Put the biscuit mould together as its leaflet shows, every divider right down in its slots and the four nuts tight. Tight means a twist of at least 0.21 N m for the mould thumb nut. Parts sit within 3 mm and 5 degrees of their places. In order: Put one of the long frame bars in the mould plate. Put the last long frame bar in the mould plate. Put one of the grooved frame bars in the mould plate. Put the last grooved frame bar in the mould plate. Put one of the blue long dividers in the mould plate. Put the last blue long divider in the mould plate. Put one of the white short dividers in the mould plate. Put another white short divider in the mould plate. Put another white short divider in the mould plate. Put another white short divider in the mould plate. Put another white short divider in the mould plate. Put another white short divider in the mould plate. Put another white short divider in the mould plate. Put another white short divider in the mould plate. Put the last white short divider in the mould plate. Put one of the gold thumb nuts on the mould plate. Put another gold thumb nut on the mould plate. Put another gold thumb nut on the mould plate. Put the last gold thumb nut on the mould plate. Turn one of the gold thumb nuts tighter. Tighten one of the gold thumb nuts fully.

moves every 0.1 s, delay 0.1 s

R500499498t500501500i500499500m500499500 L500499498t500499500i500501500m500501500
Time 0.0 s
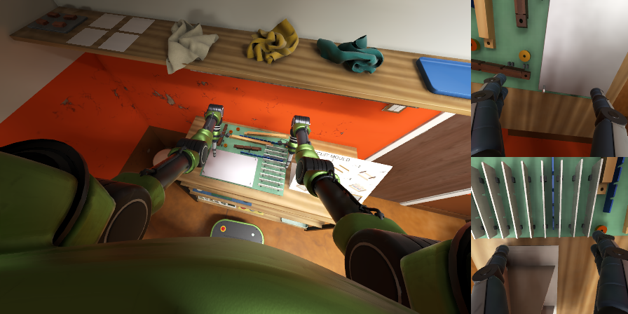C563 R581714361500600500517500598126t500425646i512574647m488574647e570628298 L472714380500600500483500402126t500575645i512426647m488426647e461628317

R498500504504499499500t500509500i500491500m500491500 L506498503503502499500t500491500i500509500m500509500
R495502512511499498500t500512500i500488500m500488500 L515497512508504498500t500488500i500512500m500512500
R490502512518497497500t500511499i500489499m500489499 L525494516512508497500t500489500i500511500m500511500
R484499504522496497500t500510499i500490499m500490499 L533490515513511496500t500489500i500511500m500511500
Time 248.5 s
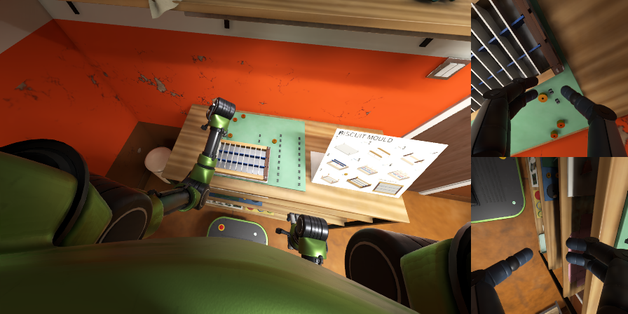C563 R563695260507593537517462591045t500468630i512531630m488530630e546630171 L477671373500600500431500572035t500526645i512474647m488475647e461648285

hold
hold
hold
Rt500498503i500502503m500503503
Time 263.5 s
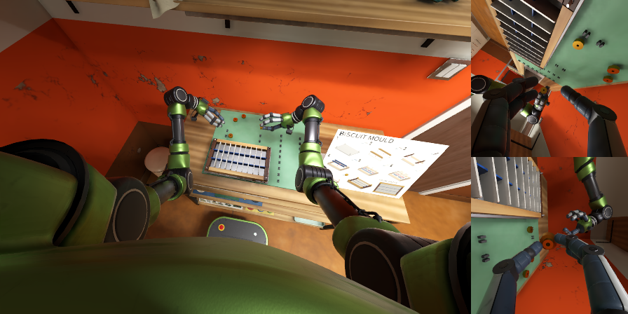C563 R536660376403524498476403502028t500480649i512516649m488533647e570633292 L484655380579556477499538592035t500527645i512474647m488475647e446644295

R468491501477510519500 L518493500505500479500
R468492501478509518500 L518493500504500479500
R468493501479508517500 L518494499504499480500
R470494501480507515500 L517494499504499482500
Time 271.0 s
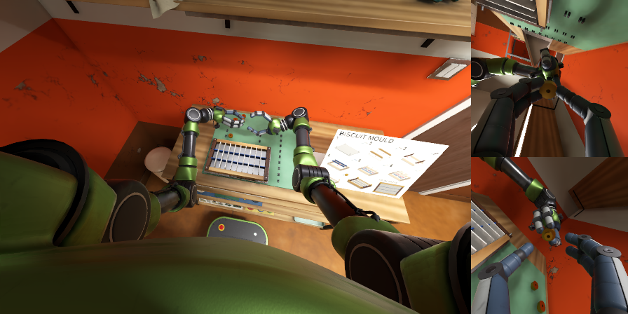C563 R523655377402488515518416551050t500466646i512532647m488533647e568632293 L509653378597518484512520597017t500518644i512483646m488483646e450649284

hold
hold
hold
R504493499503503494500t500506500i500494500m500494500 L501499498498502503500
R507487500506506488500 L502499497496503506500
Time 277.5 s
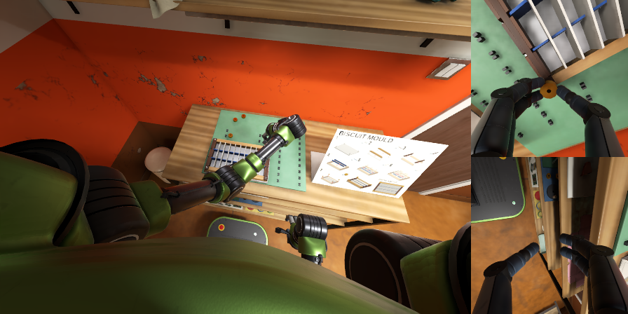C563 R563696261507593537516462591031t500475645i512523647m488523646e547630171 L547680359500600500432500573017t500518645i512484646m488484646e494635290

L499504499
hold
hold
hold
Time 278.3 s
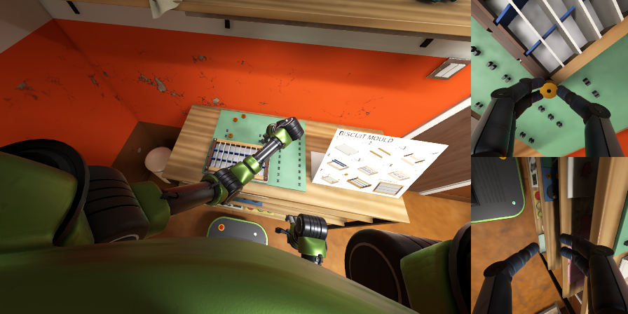C563 R563696261507593537516462591031t500475645i512523647m488523646e547630171 L548682358500600499453501588017t500518645i512484646m488485646e492637289

L501498499501582499500
L501498499502579499500
L501498500502559499500
hold
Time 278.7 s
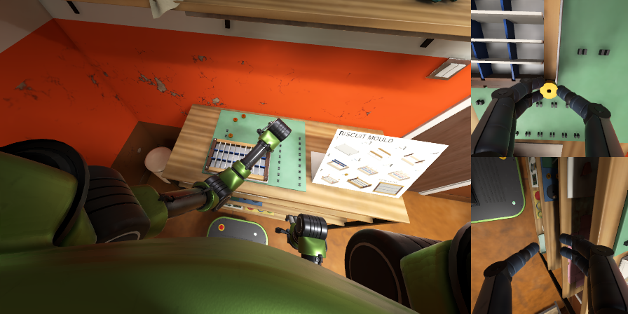C563 R563695261507593537516462591031t500475645i512523647m488523646e548630171 L548682358499600499534502594016t500518645i512485646m488485646e483643284

hold
hold
L500498500500502499500
hold
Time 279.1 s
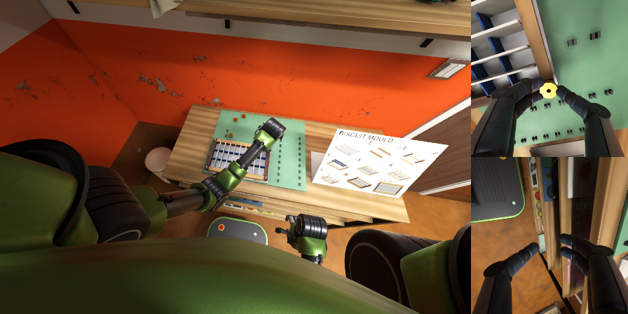C563 R563695261507593537516462591031t500475645i512523647m488523646e548630171 L548682359499600500552500585016t500518645i512484646m488485646e480644284

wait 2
Lt500487495i500510496m500511496
Lt500496499i500504499m500504499
Lt500501500i500499500m500499500
Lt500502500i500498500m500498500
Lt500503500i500497500m500497500
L500499499t500504500i500497500m500497500
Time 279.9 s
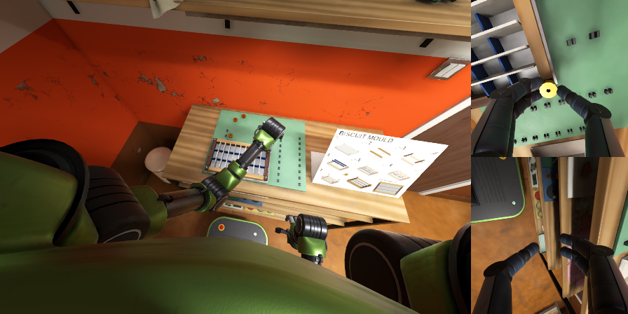C563 R563695261507593537516462591031t500475645i512523647m488523646e548630171 L548681359500600500553500585021t500520645i512482647m488482647e480644284

Lt500504500i500495499m500494499
Li500495499
Li500496500m500497500
Li500499500
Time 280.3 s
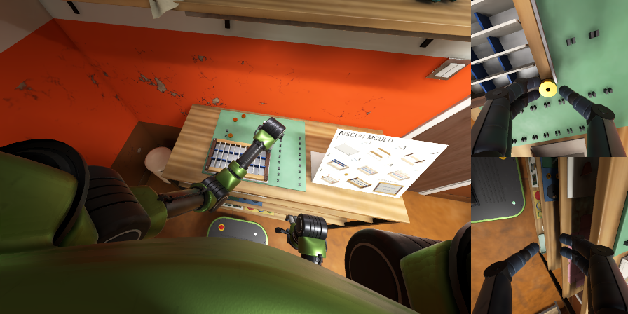C563 R563696261507593537516462591031t500475645i512523647m488523646e547630171 L548681359500600500553500585030t500524645i512477646m488477646e480644284

L499499499t500501501
L499495499
L499489499
L499483499
L498480502
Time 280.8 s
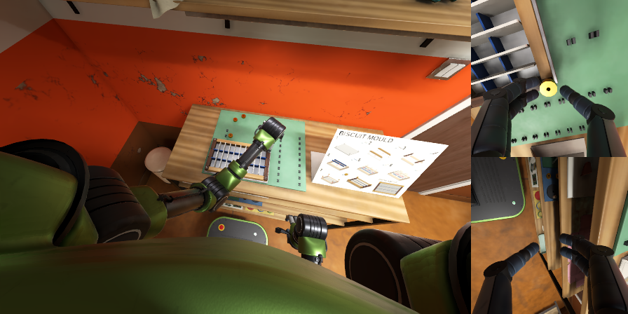C563 R563696261507593537516462591031t500475645i512523647m488523646e547630171 L548680359500600500553500585032t500525646i512476646m488476647e480644284

L491483515500497500500
L481489532500494500500
L471493552500491500500
L463496566500489500500
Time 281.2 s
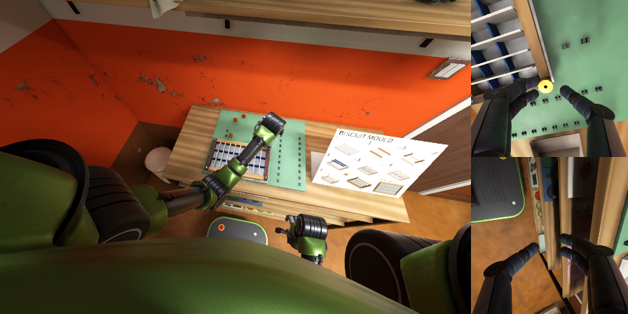C563 R563696261507593537516462591031t500475645i512523647m488523646e547630171 L547676361500600500552500585032t500525646i512476646m488476647e480643286

L459496575500487500500
L457496578500486500500
L456496579501486500500
L456496579501487500500
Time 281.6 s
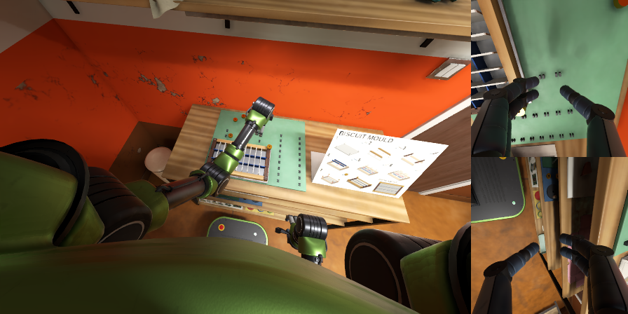C563 R563696261507593537516462591031t500475645i512523647m488523646e548630171 L535674383500600499540501592032t500525646i512476646m488476647e480637298

L456497578501487500500
L457499575501487500500
L463510565501489500500
L471523551501491500500
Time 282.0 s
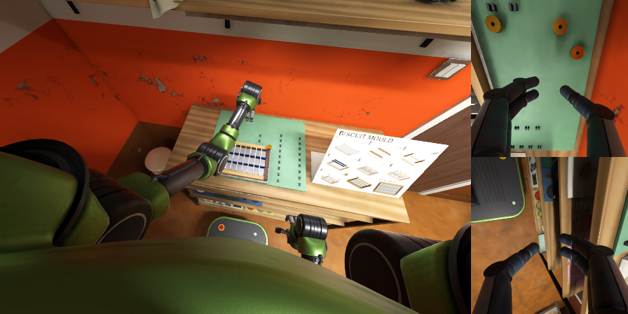C563 R563695261507593537516462591031t500475645i512523647m488523646e548630171 L522674407500600499527501596032t500525646i512476646m488476647e479626314

L481532531
L490533515
L496525504
hold
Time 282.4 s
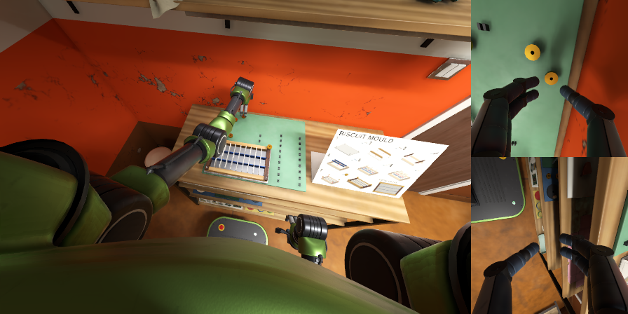C563 R563695260507593537516462591031t500475645i512523647m488523646e548630171 L515682420500600499519501598032t500525646i512476646m488476647e479615324

hold
hold
hold
hold
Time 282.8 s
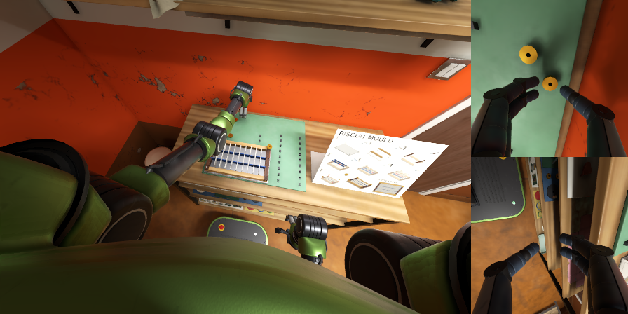C563 R563695260507593537516462591031t500475645i512523647m488523646e548630171 L514685421500600500519500598032t500525646i512476646m488476647e479614325

L499504499
L499510500
L499514500
L499515500
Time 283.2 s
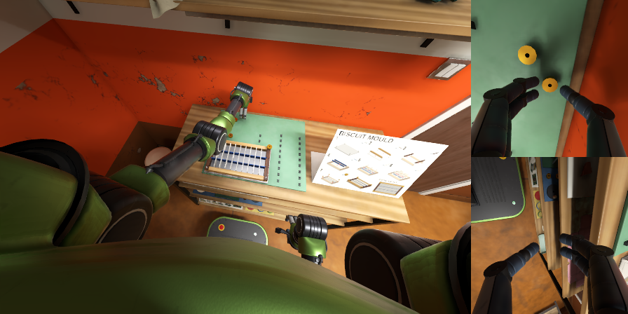C563 R563695260507593537516462591031t500475645i512523647m488523646e548630171 L514687421500600500519500598032t500525646i512476646m488476647e479614325

L499511499
hold
hold
hold
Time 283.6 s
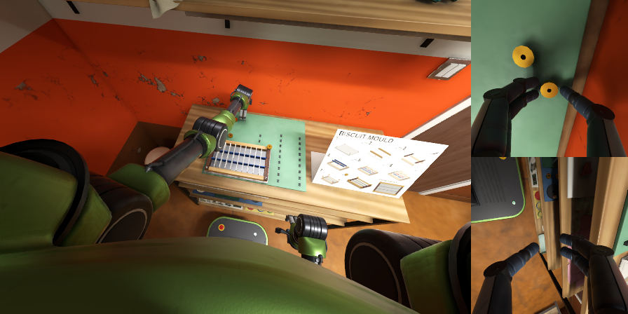C563 R563695260507593537516462591031t500475645i512523647m488523646e548630171 L514691421500600500519500598032t500525646i512476646m488476647e479611327

hold
Lt500495499i500503500m500504500
Lt500494499i500504500m500505500
Lt500494500m500505500
Lt500495500i500504500m500505500
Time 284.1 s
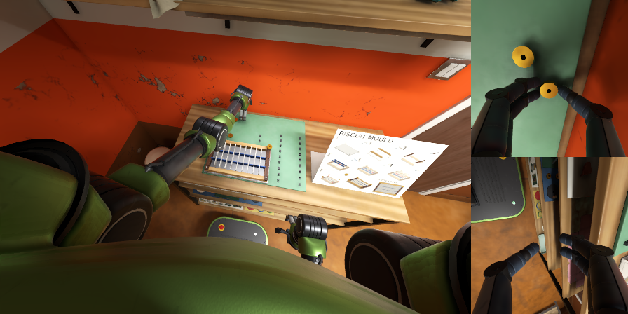C563 R563695260507593537516462591031t500475645i512523647m488523646e548630171 L514691421500600500519500598025t500521645i512479646m488480647e479611327

Lt500495500i500504500m500505500
Lt500501500m500500499
Lt500497499i500501500m500503499
Lt500492497i500504499m500506498
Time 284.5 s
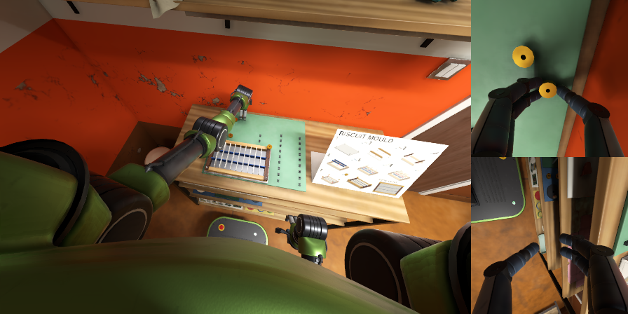C563 R563695260507593537516462591031t500475645i512523647m488523646e548630171 L514691421500600500519500598022t500520646i512481647m488481647e479611327

Lt500489496i500505498m500507498
Li500506498m500507498
L500497499i500507498m500508498
L500488499
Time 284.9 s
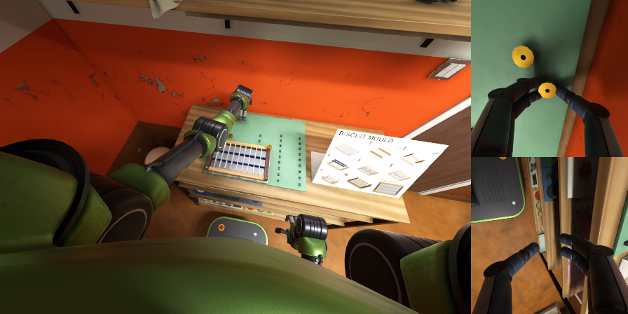C563 R563695260507593537516462591031t500475645i512523647m488523646e548630171 L514691421500600500519500598019t500517645i512481646m488482646e479611327

L500476498
L501461492t500491497
L504452483500499499500i500508497
L509459463t500490497m500509497
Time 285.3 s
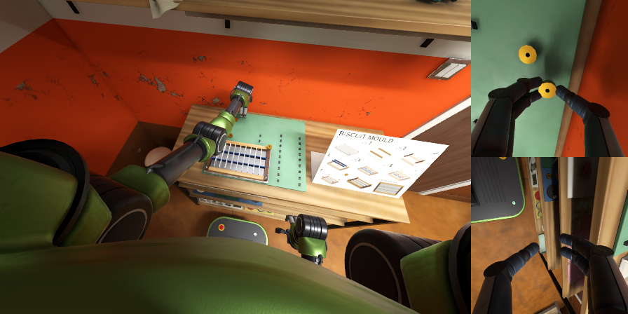C563 R563695260507593537516462591031t500475645i512523647m488523646e548630171 L515684420500600500519500598019t500517645i512481646m488482647e479614324

L514472444500498500500
L517486428
L519494420
L520498417
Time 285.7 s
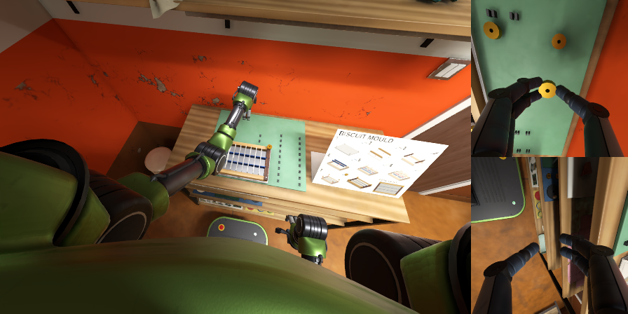C563 R563695260507593537516462591031t500475645i512523647m488523646e548630171 L519675405500600501517499598019t500517645i512481646m488482647e478628312

L521500416499498500500
L521500416
L521500416499498500500
L521500416499498500500
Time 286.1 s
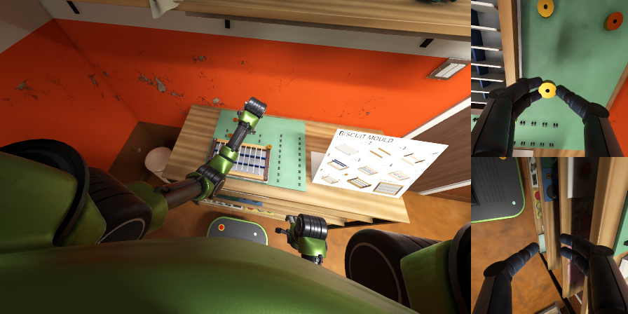C563 R563695261507593537516462591031t500475645i512523647m488523646e548630171 L525675380500600501516499599019t500517645i512481646m488482647e476641294

L521501417
L521501417499498500500
L521501417
L521501416499498501500
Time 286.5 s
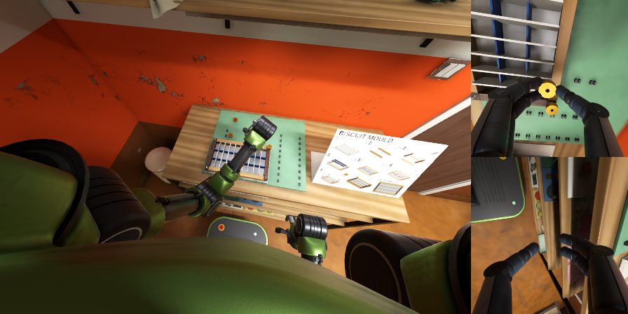C563 R563696261507593537516462591031t500475645i512523647m488523646e548630171 L532675355501600501514499599019t500517645i512481646m488482647e474648280

L521501417
L521501419499498500500
L520503424
L516507437
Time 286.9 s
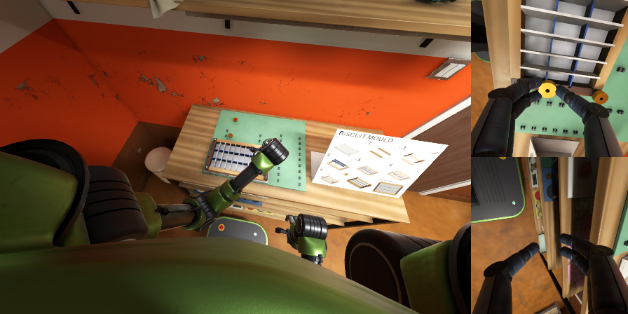C563 R563696261507593537516462591031t500475645i512523647m488523646e548630171 L539675330500600501513499599019t500517645i512481646m488482647e470651268

L512510453
L507509471
hold
hold
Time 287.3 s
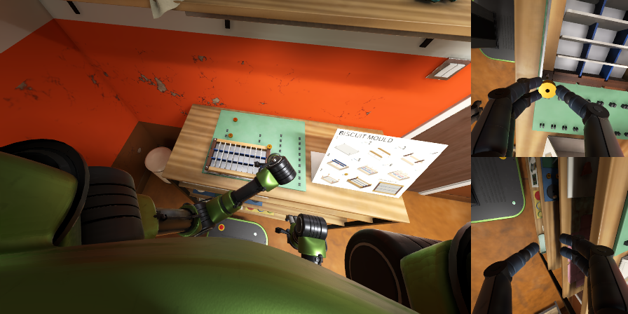C563 R563695261507593537516462591031t500475645i512523647m488523646e548630172 L543678316500600500512500599019t500517645i512481646m488482647e468652263

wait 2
L499500500
L497500501
L496500501
L494500502
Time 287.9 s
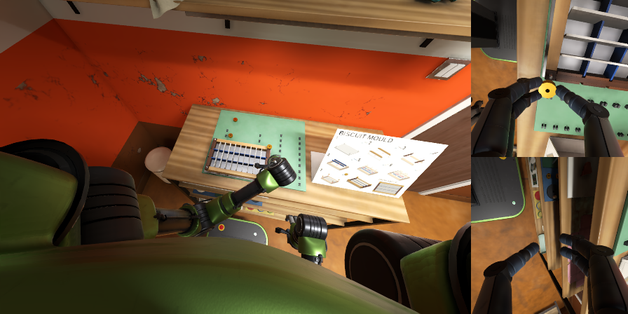C563 R563696261507593537516462591031t500475645i512523647m488523646e548630171 L543678315500600500512500599019t500517645i512481646m488482647e468653262

L494501502
L493501502
L494501502500499501500
L495501501
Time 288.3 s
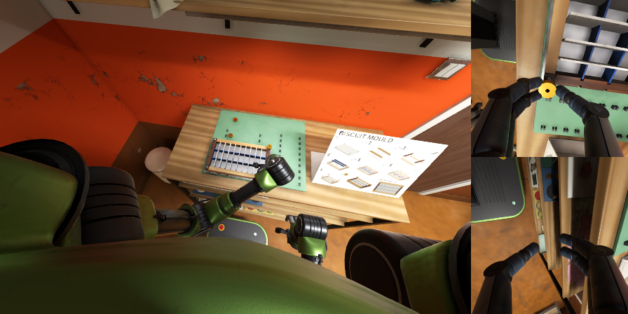C563 R563695261507593537516462591031t500475645i512523647m488523646e548630171 L541679315500600500512500599019t500517645i512481646m488482647e467653262

L497502501
L498503500500500500500
L499504500
L499505500
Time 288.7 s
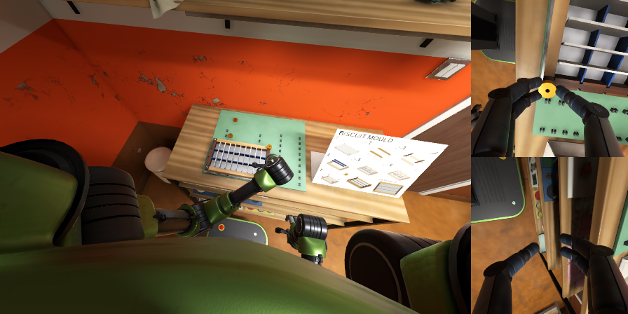C563 R563695261507593537516462591031t500475645i512523647m488523646e548630171 L540679316500600500511500599019t500517645i512481646m488482647e466653262

L499506500
L499500500
hold
hold
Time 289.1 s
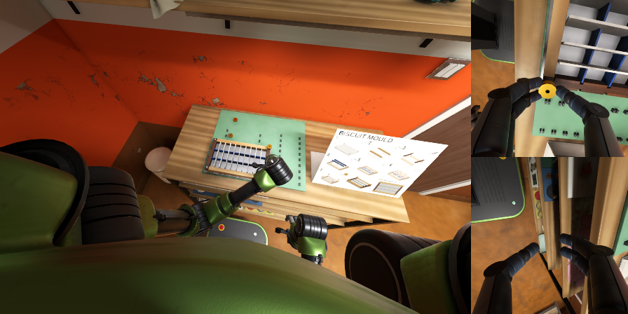C563 R563696261507593537516462591031t500475645i512523647m488523646e548630172 L540680316500600500511500599018t500517645i512481646m488482646e466653262

hold
hold
hold
L499499499
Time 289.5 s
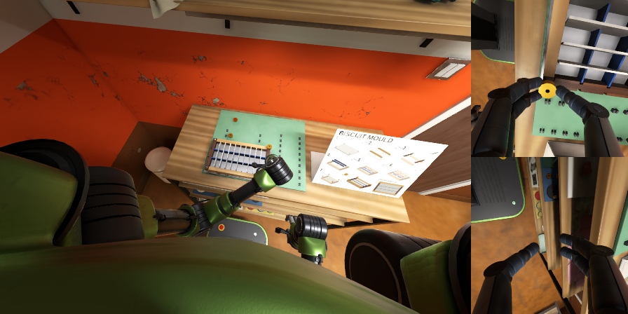C563 R563696261507593537516462591031t500475645i512523647m488523646e548630171 L540680316500600500511500599018t500517645i512481646m488482647e466653262

L499498499
L499497499
hold
hold
hold
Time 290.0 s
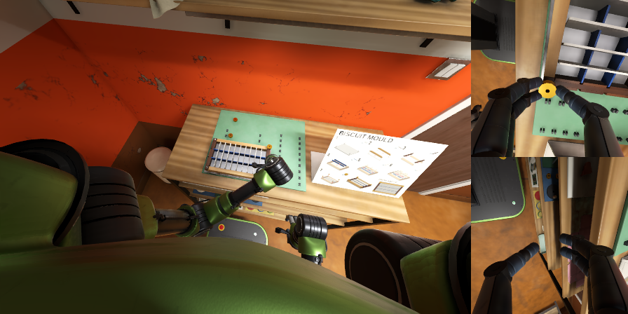C563 R563695261507593537516462591031t500475645i512523647m488523646e548630171 L540679316500600500511500599018t500517645i512481646m488482647e466653262

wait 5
L499501500
L499503500
L499505500
L499506500
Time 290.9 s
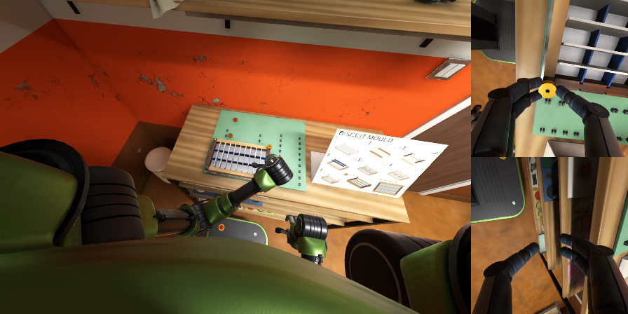C563 R563695261507593537516462591031t500475645i512523647m488523646e548630171 L540680316500600500511500599018t500517645i512481646m488482647e466653262

L499506500
L500506500
L500505500
hold
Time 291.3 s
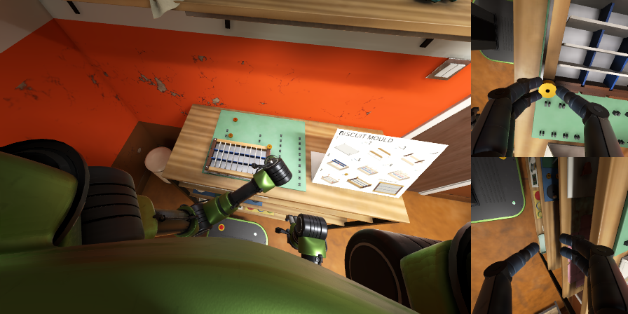C563 R563695261507593537516462591031t500475645i512523647m488523646e548630171 L540681316500600500511500599018t500517645i512481646m488482647e465653261

L500499500
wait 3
L500500499
hold
L500500499500501500500i500508498m500509497
L500500499500517500500t500484494i500513496m500513495
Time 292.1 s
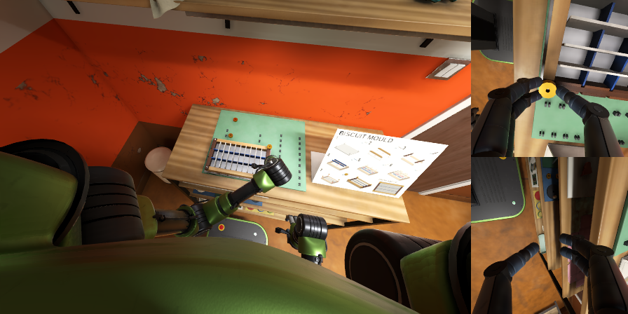C563 R563695261507593537516462591031t500475645i512523647m488523646e548630171 L540682316500600500511500599018t500517645i512481646m488483646e465653261

L500499498500540500500t500483492i500514495m500515494
L500499498501545500500t500482493i500514495
L500499498501534499500t500482492i500514495
hold
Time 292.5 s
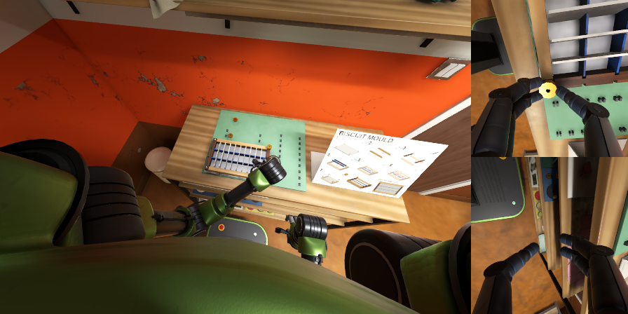C563 R563695261507593537516462591031t500475645i512523647m488523646e548630171 L540682316499600500543500590017t500517645i512482646m488484646e462654260

hold
hold
L499499499500501500500
hold
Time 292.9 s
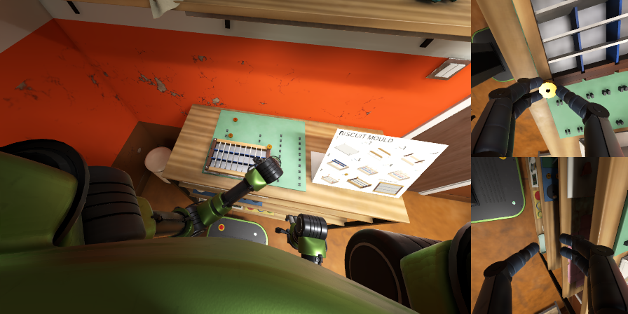C563 R563695261507593537516462591031t500475645i512523647m488523646e548630171 L540682316500600500552500585017t500517645i512482646m488484646e460654259

hold
Lt500484494i500513496m500512496
Lt500493497i500506498m500506498
Lt500501500i500499500m500499500
Lt500502500i500498500m500498500
L500499499t500502500i500497500m500497500
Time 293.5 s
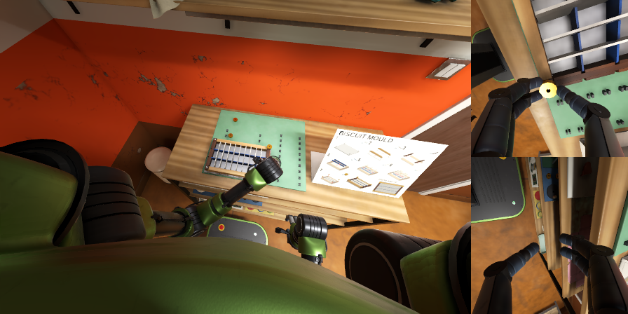C563 R563695261507593537516462591031t500475645i512523647m488523646e548630171 L540682316500600500552500585020t500519645i512481646m488483646e460654259

Lt500503500i500496500m500496500
Lt500505500i500496500m500495500
Li500498500
hold
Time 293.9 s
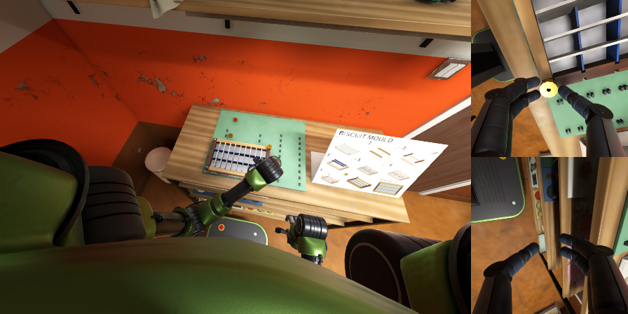C563 R563695261507593537516462591031t500475645i512523647m488523646e548630171 L540681315500600500552500585029t500523645i512477646m488478646e460654259

L499496500
L499492500
L499486500
L499481500
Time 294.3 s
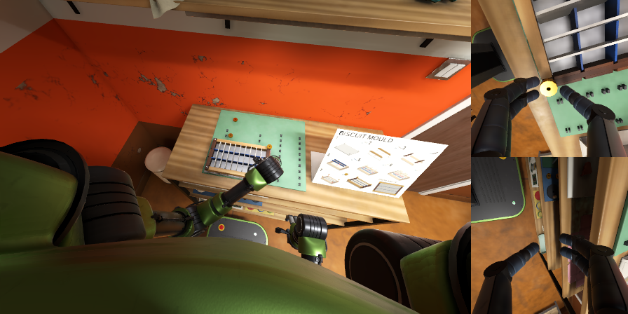C563 R563695261507593537516462591031t500475645i512523647m488523646e548630171 L540680316500600500552500585031t500525645i512477646m488477646e460654260

L493483509500495500500
L484487522500489500500
L473493540500481500500
L463496554500475500500
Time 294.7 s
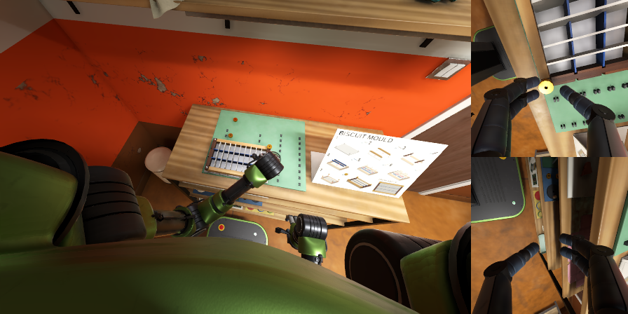C563 R563696261507593537516462591031t500475645i512523647m488523646e548630172 L538675319500600500547500588031t500525645i512477646m488477646e462654261

L457497563500470500500
L454497567500468500500
L453497568500467500500
L452498568500467501500
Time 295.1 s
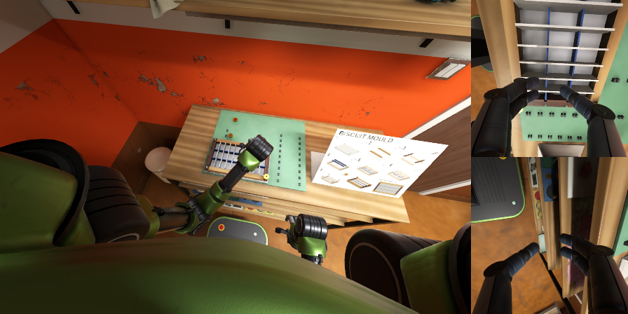C563 R563695261507593537516462591031t500475645i512523647m488523646e548630171 L525675338501600500519500598031t500525645i512477646m488477646e463653265

L452498569501466501500
L452497569501466501500
L452497569501466501500
L452497569501467501500
